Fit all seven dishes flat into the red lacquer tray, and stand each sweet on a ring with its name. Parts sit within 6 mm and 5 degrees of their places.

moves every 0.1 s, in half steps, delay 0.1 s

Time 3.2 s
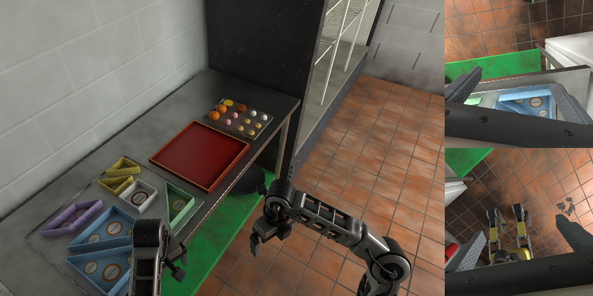C545 R531701353500600500583500556110e592674327 L458703331500600500417500444110e461682267

hold
R500496500 L500496500
R500488500e500488500 L500488500e500488500
R500478500e500474500 L500478500e498474499
R500466500e502462501 L500466500e498462499
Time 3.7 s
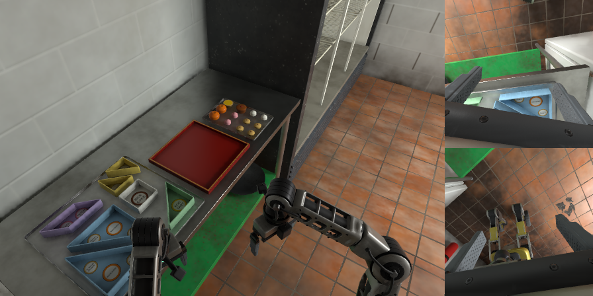C545 R531699353500600500583500556110e592674327 L458701331500600500417500444110e462681267

R500456500e500458500 L500456500e502458501
R500446500e496456499 L500446500e508456506
R500448500e496456499 L500448500e511456505
R500456500e497458500 L500454500e506456502
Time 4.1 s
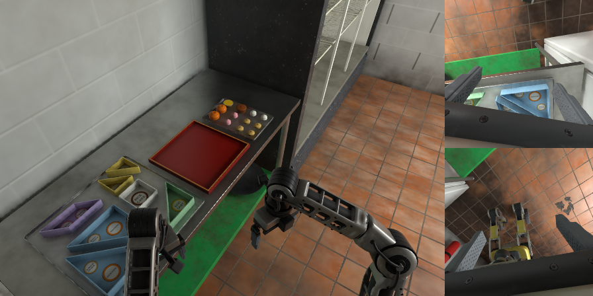C545 R531689353500600500583500556110e591665326 L458691331500600500417500444110e462673268

R500460500e500458500 L500458500e500458500
R500458500e500458500 L500458500e500458500
R500456500e500458500 L500458500e503456500
R500460500e500458500 L500460500e497460500
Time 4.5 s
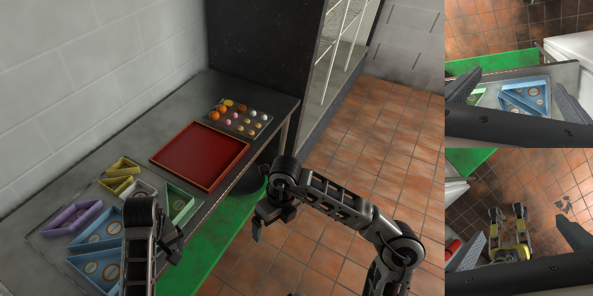C545 R531679353500600500583500556110e591654326 L458680330500600500417500444110e463661268

R500460500e500458500 L500460500e497460500
R500458500e500458500 L500458500e502458501
R500458500e500458500 L500458500e502458501
R500460500e500458500 L500458500e500458500
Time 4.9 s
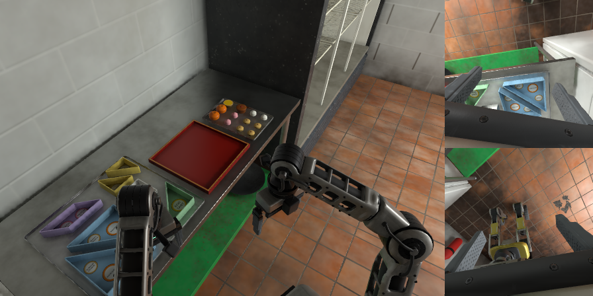C545 R531671353500600500583500556110e591647326 L458673331500600500417500444110e463655268

R500458500e500458500 L500460500e500458500
R500458500e500458500 L500460500e500458500
R500460500e500460500 L500460500e500460500
R500460500e500460500 L500460500e500460500
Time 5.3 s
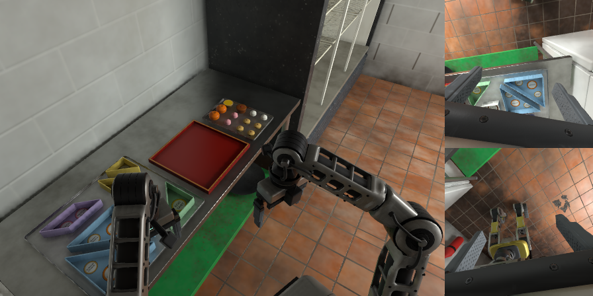C545 R531662353500600500583500556110e591638326 L458664330500600500417500444110e463646268

R500464500e502460501 L500464500e493462500
R500472500e506460502 L500472500e486462495
R500484500e506472502 L499482502e489472495
R500494500
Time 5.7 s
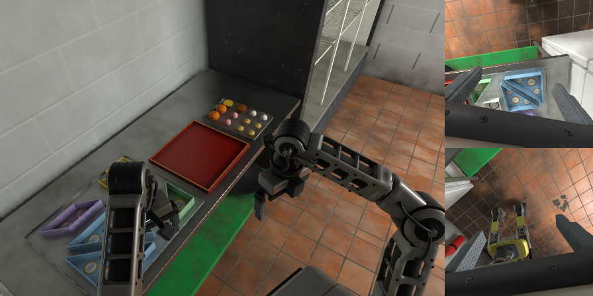C545 R531655353500600500583500556110e591630326 L458657331500600500417500444110e462637267

hold
hold
hold
L501500498
B502500496
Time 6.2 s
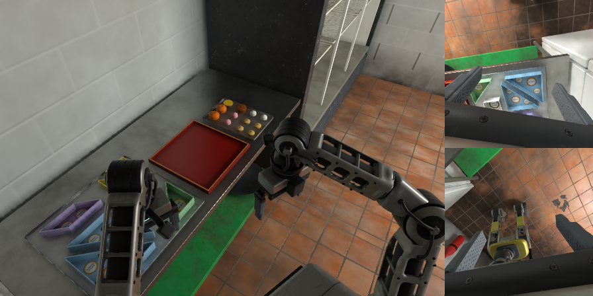C545 R531655353500600500583500556110e592628327 L458657331500600500417500444110e461636267

B505500487
B509500475
L500500503 B513500463
B516499453
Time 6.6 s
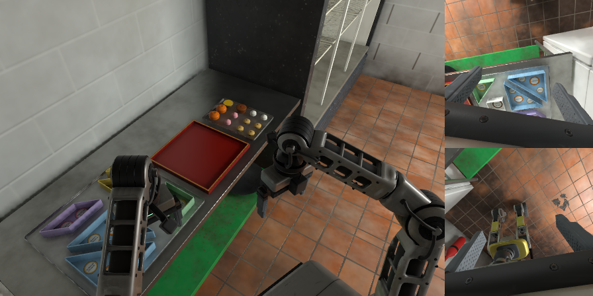C545 R534655355500600500586500551110e595628326 L460657337500600500414500449110e461636275

R502500501 L500500503 B519499444
B522499437
L503500502 B525498430
B527498425
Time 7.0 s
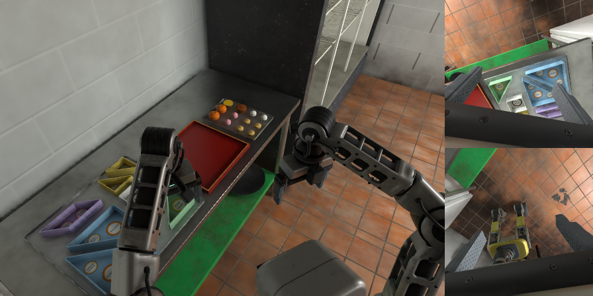C545 R546655362500600500592500538110e601628324 L470657355500600500408500462110e461636292

B528498422
B528498420
B528498420
B527498421
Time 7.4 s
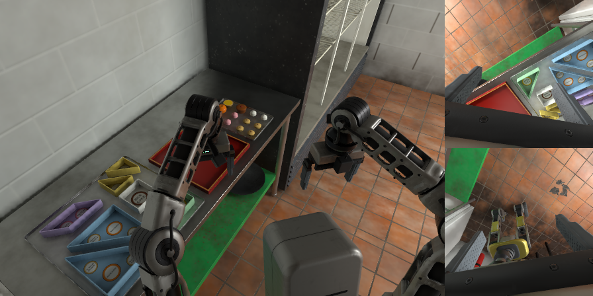C545 R568655370500600500599500513110e613628319 L493657383500600500401500487110e470636328

B526498425
B524498430
B522499437
B520499445
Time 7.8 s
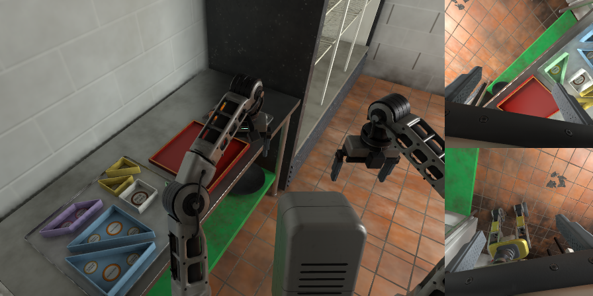C545 R586655372500600500600500494110e619628314 L515657399500600500400500506110e479636346

B516499455
L497500500 B512499465
B508500475
L497498498 B505500486
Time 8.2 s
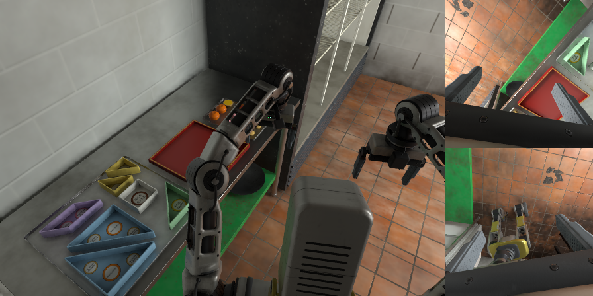C545 R599655371500600500598500480110e623628309 L532657408500600500402500520110e489636360

R497500500 B504500496
B510500500
R499500502 B521500501
B533500500
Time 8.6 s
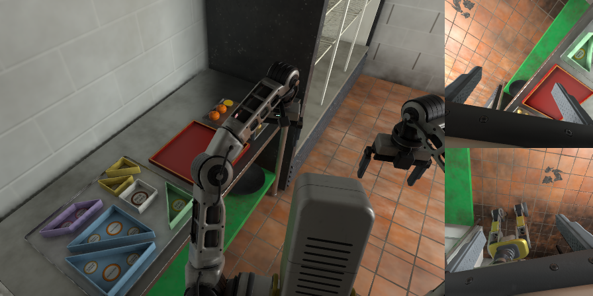C545 R601655372500600500597500478110e624628312 L535656411500600501403500522110e492636366

L500504507 B544500500
B552500499
B559500499
B564500499
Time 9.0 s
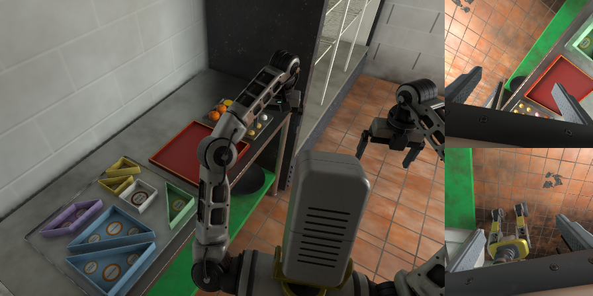C545 R605655389500600500597500478110e628628326 L539657427500600500403500522110e495636381

B567500500
B567500500
B566500499
B563500499
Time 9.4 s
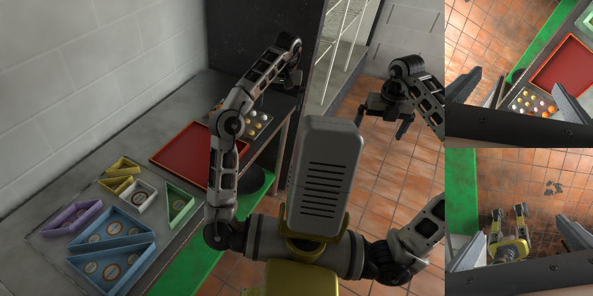C545 R611655416500600500597500477110e634628354 L545657455500600500403500522110e501636408

B559500500
B552500500
B544500500
B534500499
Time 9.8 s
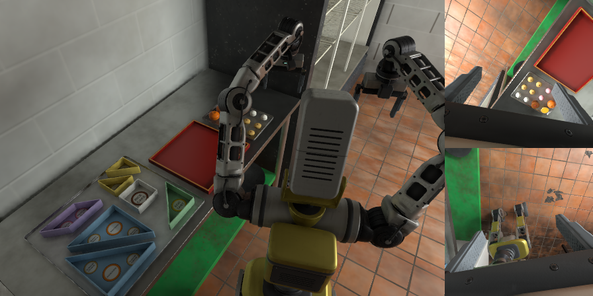C545 R618655444500600500597500477110e641628383 L552657482500600500403500523110e508636437

B523500500
B511500500
B504500504
B504500513
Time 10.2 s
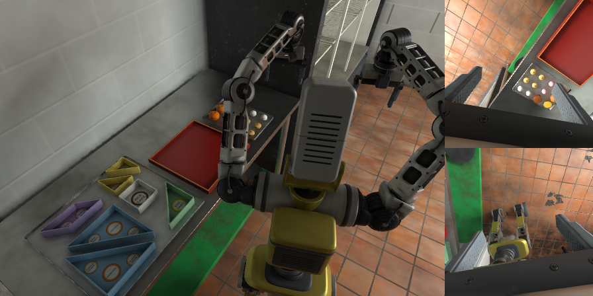C545 R620655452500600500597500477110e642628389 L554657490500600500403500523110e510636444

B509500526
B514501539
R498502506 B518501551
L497500500 B521501560
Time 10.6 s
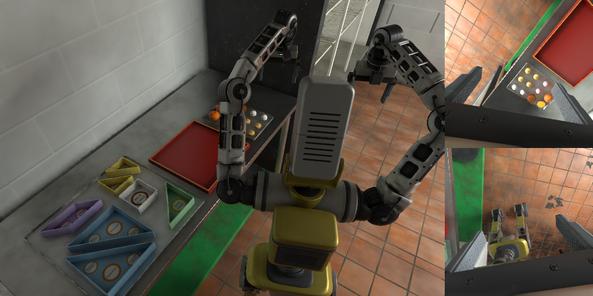C545 R615655459500600500599500484110e642628398 L546657492500600500401500516110e506636443

B524501568
B526502573
R499500502 B527502577
L497500500 B527502578
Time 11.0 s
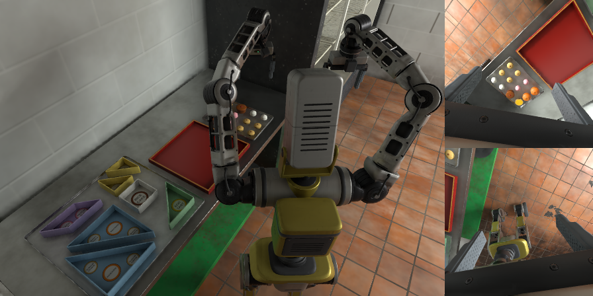C545 R595655481500600500600500506110e634628431 L521657498500600500400500494110e491636441

B526502576
L498500499 B524502571
B522501565
L501500498 B520501557
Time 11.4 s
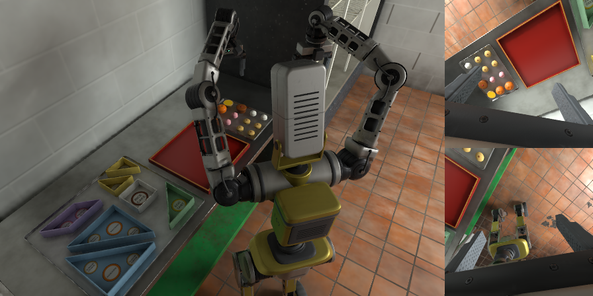C545 R572655498500600500596500528110e621628457 L495657498500600500404500472110e479636436

B516501547
B512501535
B507500522
R504498498 L503498500 B503500509
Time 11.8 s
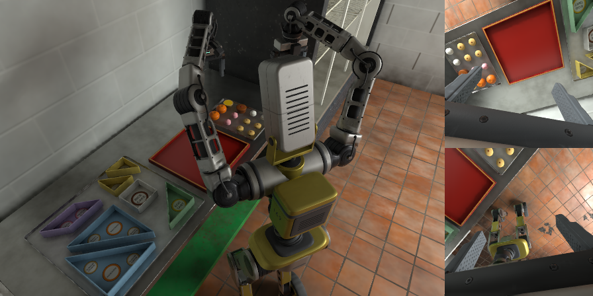C545 R558655505500600500592500539110e613628468 L482657496500600500408500460110e474636433

hold
L504500501
hold
hold
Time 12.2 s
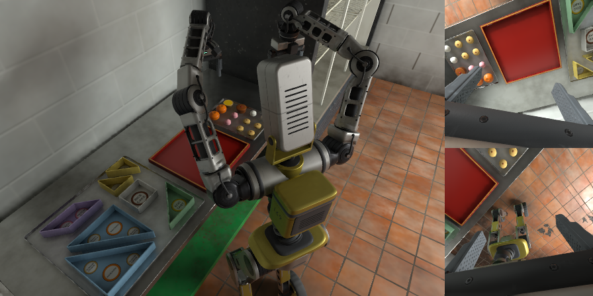C545 R556655505500600500591500541110e612628469 L481656496500600500409500459110e473636432

hold
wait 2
L497506500498498499500
L493514500498492496500
L486526500495488494500
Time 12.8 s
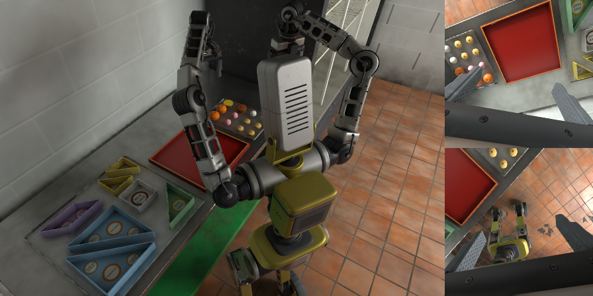C545 R556655505500600500591500541110e612628469 L480657496501600500409500458110e473636433

L481536499494484491500e462520502
L480546498493478490500e450526501
L475554494489472487500e444532499
L473562490488468486500e438538498
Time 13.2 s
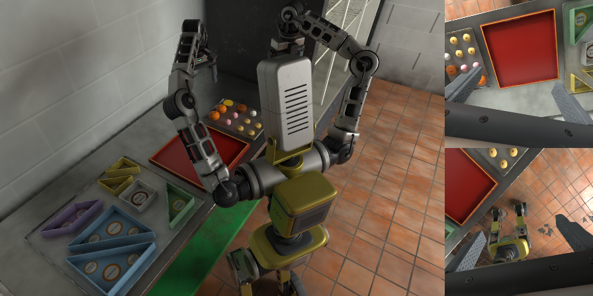C545 R556655505500600500591500541110e612628469 L476666495508600495416504446110e466640433

L470570486486464485500e431546493
L468576482484460484500e428556488
L466580476483456486500e424564483
L465584470483452486500e423572474
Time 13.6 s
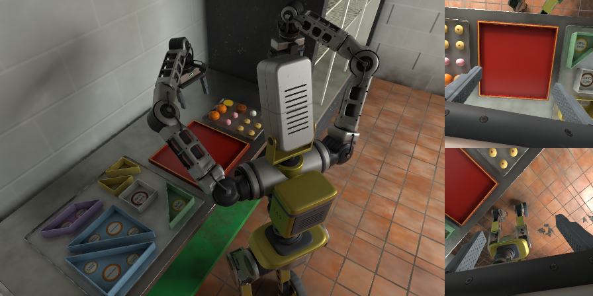C545 R556655505500600500591500541110e612628469 L470681492521597489435505424110e452649431

L465584463482448487500e424578465
L464584457481442489500e428584456
L464582450480438491500e435584446
L463580444480436493500e442590434
